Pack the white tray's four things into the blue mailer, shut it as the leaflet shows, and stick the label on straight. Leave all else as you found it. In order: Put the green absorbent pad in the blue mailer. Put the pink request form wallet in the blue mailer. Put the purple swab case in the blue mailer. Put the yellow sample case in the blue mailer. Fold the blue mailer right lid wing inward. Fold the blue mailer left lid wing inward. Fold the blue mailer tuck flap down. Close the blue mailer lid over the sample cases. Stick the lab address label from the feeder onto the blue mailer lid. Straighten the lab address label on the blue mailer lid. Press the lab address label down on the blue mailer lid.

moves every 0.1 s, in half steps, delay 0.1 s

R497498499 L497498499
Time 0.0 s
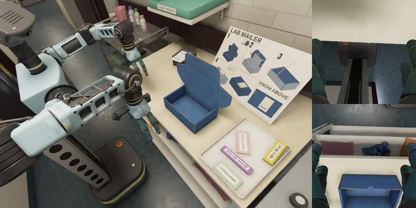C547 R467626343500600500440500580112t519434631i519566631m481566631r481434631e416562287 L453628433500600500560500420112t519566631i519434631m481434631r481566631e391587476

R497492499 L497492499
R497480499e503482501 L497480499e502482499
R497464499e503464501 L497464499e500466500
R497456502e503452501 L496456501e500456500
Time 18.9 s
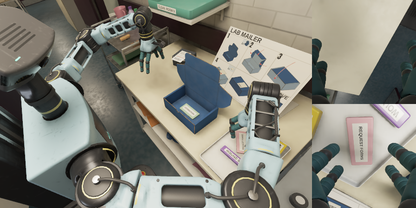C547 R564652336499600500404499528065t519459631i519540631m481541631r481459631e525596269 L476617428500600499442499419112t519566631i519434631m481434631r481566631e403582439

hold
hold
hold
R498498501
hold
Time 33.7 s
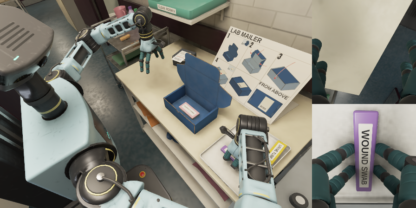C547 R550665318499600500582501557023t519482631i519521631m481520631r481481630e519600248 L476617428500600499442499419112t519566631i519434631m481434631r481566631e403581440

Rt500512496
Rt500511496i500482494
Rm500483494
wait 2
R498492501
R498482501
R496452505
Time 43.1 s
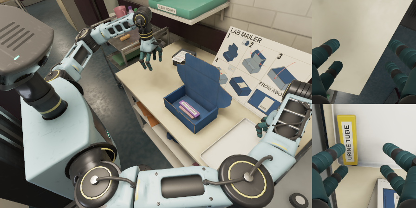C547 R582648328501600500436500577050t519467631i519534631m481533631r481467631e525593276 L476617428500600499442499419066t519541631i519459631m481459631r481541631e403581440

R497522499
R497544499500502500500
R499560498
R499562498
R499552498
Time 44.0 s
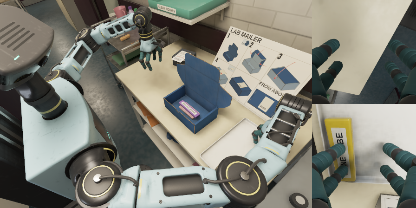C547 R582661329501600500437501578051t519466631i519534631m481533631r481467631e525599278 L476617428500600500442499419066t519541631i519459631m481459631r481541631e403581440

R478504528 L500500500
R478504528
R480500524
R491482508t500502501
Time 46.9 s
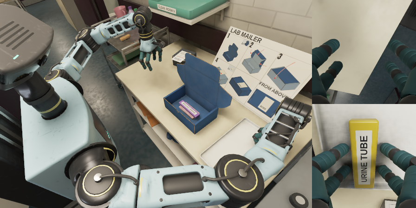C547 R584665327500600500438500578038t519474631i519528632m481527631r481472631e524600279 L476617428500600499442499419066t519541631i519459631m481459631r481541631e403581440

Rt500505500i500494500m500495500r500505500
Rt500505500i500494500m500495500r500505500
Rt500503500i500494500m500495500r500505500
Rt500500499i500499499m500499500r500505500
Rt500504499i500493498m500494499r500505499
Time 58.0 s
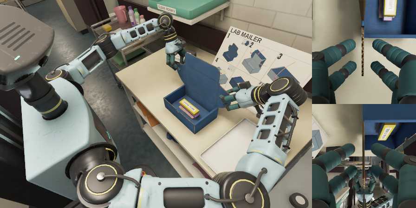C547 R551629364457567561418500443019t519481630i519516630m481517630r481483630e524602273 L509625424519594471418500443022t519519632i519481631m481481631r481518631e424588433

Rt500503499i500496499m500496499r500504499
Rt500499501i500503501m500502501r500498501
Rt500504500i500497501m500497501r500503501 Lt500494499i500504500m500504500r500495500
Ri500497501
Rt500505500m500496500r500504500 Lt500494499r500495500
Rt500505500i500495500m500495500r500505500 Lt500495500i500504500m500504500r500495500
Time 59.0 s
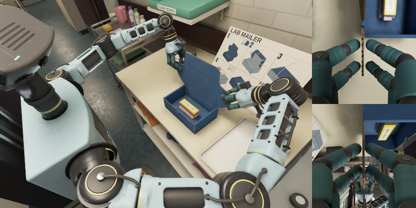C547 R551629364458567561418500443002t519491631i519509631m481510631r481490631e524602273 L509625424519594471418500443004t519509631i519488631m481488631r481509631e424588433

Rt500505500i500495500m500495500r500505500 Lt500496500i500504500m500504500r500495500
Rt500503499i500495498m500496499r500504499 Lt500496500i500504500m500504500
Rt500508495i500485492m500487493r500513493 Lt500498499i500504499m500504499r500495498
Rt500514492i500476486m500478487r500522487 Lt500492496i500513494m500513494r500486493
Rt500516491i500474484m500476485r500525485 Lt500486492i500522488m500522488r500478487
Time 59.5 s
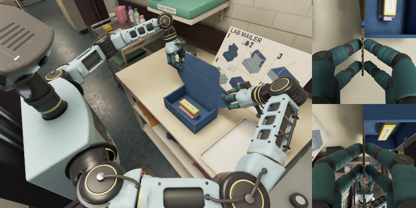C547 R551629364457567561418500443000t519493630i519506631m481506631r481493631e524602273 L509625424519594471418500443000t519506631i519491631m481491631r481505631e424588433

Ri500476485r500524486 Lt500485491i500524486m500524486r500476485
R497498499500504500500i500476485 L496498498500496500500
R492498496499516498500m500478487 L491498494500484500500
R486498490499534498500 L489498491500466500500
R474498487499556498500 L481498484500444500500
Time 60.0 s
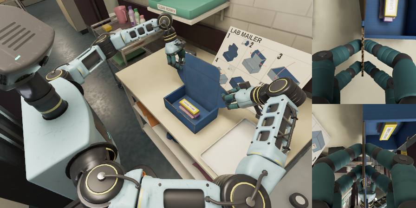C547 R550629364463567564413500450000t519493630i519506631m481506630r481493631e524603268 L509625424521594473422500437000t519505630i519492630m481492630r481505631e422589434

R464498483500576500500e480490390 L480498478500424500500e454494517
R457500486500588500500 L479498473500412500500
R450500491502592499500 L482498471499408498500
R447502497504592499500 L486498469501406497500
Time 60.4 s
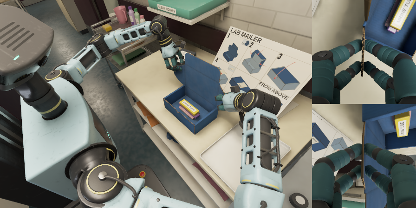C547 R545629362498568573400501496000t518493630i519506631m481507631r481493631e520600250 L506625420531594487460500408000t519506630i519493630m481491631r481504630e414587437

R446502503506592498500 L487500467501406494500i500521488r500478487
R448504509508592497500 L491500465502406492500
R450504515510590493500 L492502464502408489500
R454508517515586490500 L492504464501414484500
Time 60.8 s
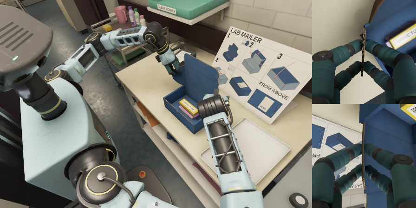C547 R538629363537565566412502547000t518493630i519506631m481506630r481493631e520601251 L505626414537593507514502401000t518506630i519493630m481491631r481504630e413586437

R456510518518582488500 L491506462504420481500
R459512514521572485500 L489508464507430475500
R462516512525562483500 L489512466508440473500
R466518504527546479500 L484516470510456469500
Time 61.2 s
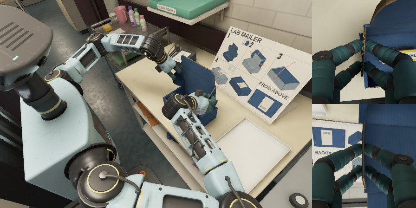C547 R532631365568554550440501580000t518493630i519506631m481507630r481493631e522610267 L503627409541587527554501416000t518506630i519493630m481491631r481504630e417586436

R472522498526532475500e490538548 L480518475513470469500
R474524491525518473500 L477520477517484469500
R478528489523508470500 L476522480519494468500
R478530486522502468500e490522500 L475526481522498468500e489516505
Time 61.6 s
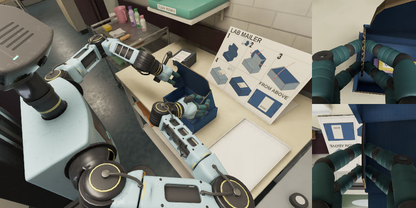C547 R527635364582533547452496587000t518493630i519506631m481507631r481494631e520616272 L500631405554573541564496423000t518506630i519493630m481491631r481504630e417588436

R481530486522498468500e487528492 L474526484522502468500
R484532487520496469500 L477528484524504471500
R486530487517494471500t500515492i500477486m500477486 L479526488522506475500
R489528488512492472500 L482524491520508479500
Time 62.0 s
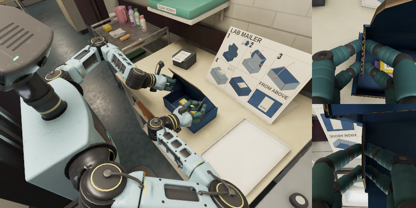C547 R525639362585514551449495586000t518493630i519506631m481507631r481494631e518620270 L497635403565559548562496422000t518506630i519493630m481491630r481504630e415592437

R492522488509492477500 L484518491517508483500
R494516492504494485500 L488512494512506489500
hold
hold
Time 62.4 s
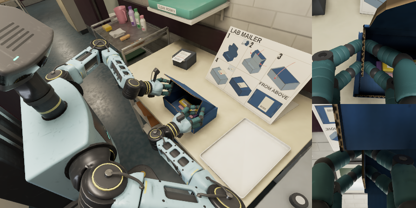C547 R524641361584504555445497584000t518493630i519506631m481507630r481494631e517621268 L495637402571550550559497419000t518506630i519493630m481491630r481504630e414594437

hold
hold
hold
Lt500486493m500524486
L502498499
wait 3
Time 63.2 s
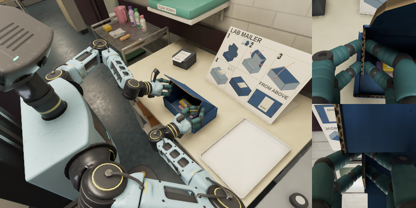C547 R524642361584504555445497584000t518493630i519506631m481506630r481494631e517621268 L495637402571550550559497419000t518506630i519492630m481491631r481505631e414594437

Rt500518490i500474483m500473482r500527482 Lt500489495i500516491m500519490r500483491
Rt500522487i500469478m500468477r500532477 Lt500496498i500506497m500507497r500494497
Ri500468477m500468476r500532476 Lt500501500i500499500m500499500r500501500
Lt500503500i500497500m500497500r500503500
Lt500505500i500495500m500495500r500505500
Lt500518500i500483500m500483500r500521500
Lt500526501i500469499m500468498r500530500
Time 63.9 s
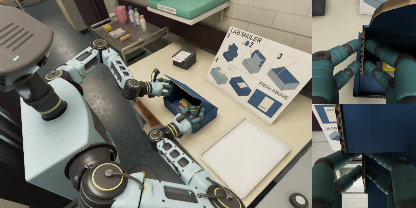C547 R524642361584504555445498584000t518493630i519505631m481506630r481494630e517621268 L495637402571550550559497419010t518513630i519486631m481484631r481511631e414594437

Lt500526501i500474500m500470498r500528500
Li500484500m500484499
Lt500508500m500496500
Lm500502501
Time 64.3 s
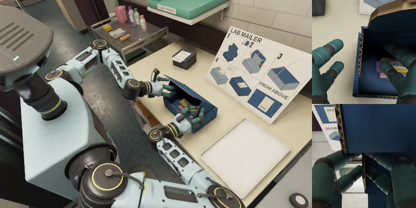C547 R524642361584504555445498584000t518493630i519505631m481506630r481494630e517621268 L495637402571550550559497419059t518537631i519462631m481459630r481537631e414594437

hold
hold
L496496498
L495492496
L487484492
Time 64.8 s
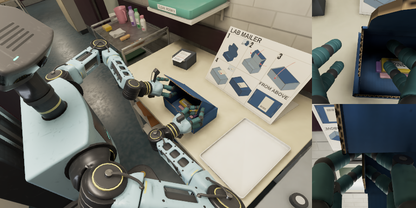C547 R524642361584504555445498584000t518493630i519505631m481506630r481494630e517621268 L495637402571550550559497419061t518539631i519462631m481461631r481539631e414594437

L481474486
L476466483
L473464485
L469472504501496502500
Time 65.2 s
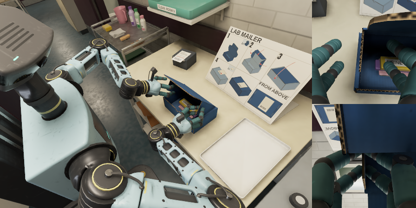C547 R524642361584504555445498584000t518493630i519505631m481506630r481494630e517621268 L491632400571550549558497419061t518539631i519462631m481461631r481539631e414592437

L465484527502494503500
R499500498 L456492549504486512500
L451492563502478520500
L452476567497470531500
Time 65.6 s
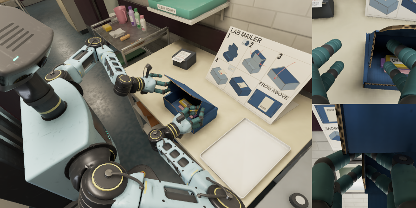C547 R524642361584504555445498584000t518493630i519505631m481506630r481494630e517621268 L486630405567552553562501422061t518539631i519462631m481461631r481539631e407590439

L459458564489466537500e480458502
L482438549468464532500
L506424530446462520500
L523416516430458512500
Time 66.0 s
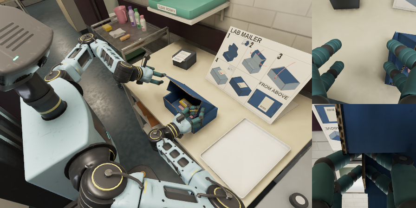C547 R524642361584504555445498584000t518493630i519505631m481506630r481494630e517621268 L480623416544569558576506435061t518539631i519461631m481461631r481539631e403584440

L532414507427456507500
L537420497427454504500
L541430486432448503500
L553446468441440506500e571468473
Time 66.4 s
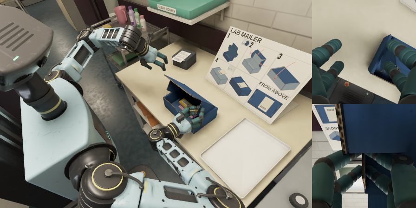C547 R524642361584504555446498584000t518493630i519505631m481506630r481494630e517621268 L485610417528590533590487459061t518539631i519461631m481461631r481539631e409579438

L564462449451432510500e586456460
L573478430462426512500e597442443
L578488419469422512500e602454432
L580496416473422514500e605472423
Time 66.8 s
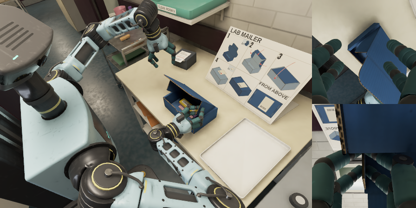C547 R524642361584504554446498584000t518493630i519505631m481506630r481494630e517621268 L497604405511599512599488508061t518539631i519461631m481461631r481539631e425571429

L581502413476424514500
L580512408481434511500
L576522409487446506500
L565526419494464502500
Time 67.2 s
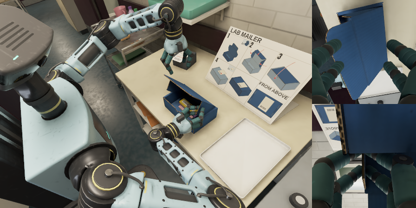C547 R524642361584504554446498584000t518493630i519505631m481507630r481494630e517621268 L509605392500600502589499545061t518539631i519462631m481461631r481539631e441570414

L552526435499476498500
L530518460
hold
L502504496
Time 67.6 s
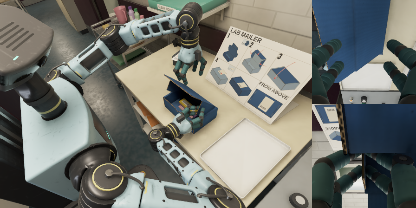C547 R524642361584504555445498584000t518493630i519505631m481507630r481494630e517621268 L518608381499600500582500557061t518539631i519461631m481461631r481539631e448571406

hold
hold
hold
hold
Rt501522487i499468477m499467476r499532476
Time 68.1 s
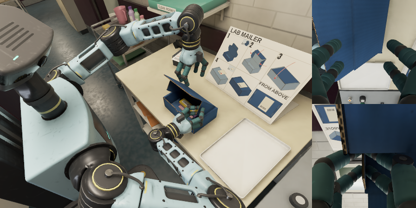C547 R524642361584504555445498584000t518493630i519505631m481507630r481494630e517621268 L518609381500600500582499557061t518539631i519461631m481461631r481539631e448571406

L496500501
hold
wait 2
L484506494
L472514488500502500500
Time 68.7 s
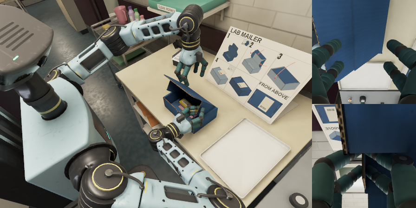C547 R524642361584504555445498584000t519493630i519506631m481507630r481494630e517621268 L518609381500600501582499557061t518539631i519462631m481461631r481539631e447571407

L467520484
L469522483501502497500
L471520483502500496500
L474522484504500495500i500499500
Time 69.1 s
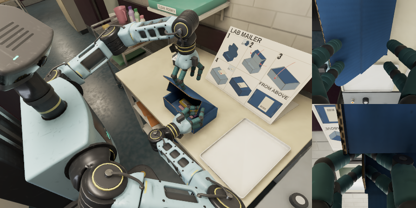C547 R524642361584504555445498584000t519493630i519506631m481506630r481494630e517621268 L513612379502600501583498556060t518539631i519462631m481462631r481539631e444572411

L475522485504500495500i500498500
L476524487505500494500i500497500m500497500
L480526489505500494500i500496500m500496500
L483526490505500494500m500495500
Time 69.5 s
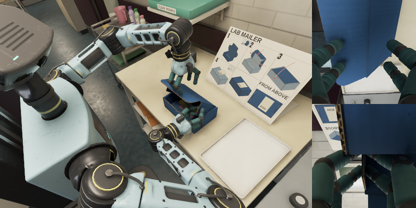C547 R524642361584503555445498584000t519493630i519506631m481506630r481494630e517621268 L510616376505600504582494556059t518539631i519464631m481464631r481539631e442573414

L485528493504500492500i500495501m500494501
L488528494504502492500i500494501
L491528494504502492500m500493501
L492528496505500494500i500495500
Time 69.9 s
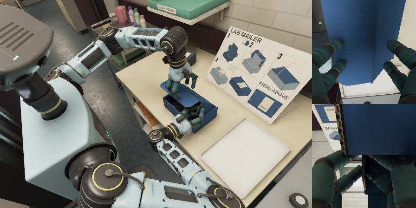C547 R524642361584503555445498584000t519493630i519506631m481506630r481494630e517621268 L508621375510599507582488556061t518539631i519461631m481461631r481539631e441575417

L496526498505500494500m500495500
L497526499505500494500
L498524501i500501500
L499522503502500496500m500498500
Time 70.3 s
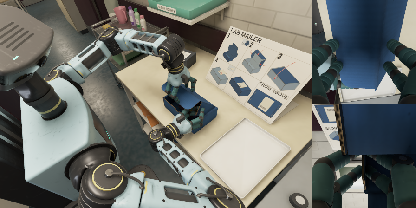C547 R524642361584503555445498584000t519493630i519506631m481506630r481494630e517621268 L508625375513599509582484555064t518539631i519459631m481459631r481539631e441576417

L501518502i500502500
L501512502m500499500
Li500501500
Lm500500499
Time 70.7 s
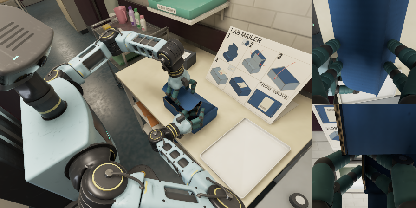C547 R524642361584503555445498584000t519493630i519506631m481506630r481494630e517621268 L508627375514599510582483555063t518539631i519460631m481459631r481539631e441577418

L498504501i500501500
hold
Lm500501500
Li500501500
Rt500511495i500482491m500482490r500518490
Rt500501500i500501500m500499500r500499500
Rt500498500i500502500m500502500r500498500 Lm500501501r500499501
Rt500496500i500504500m500504500r500496500
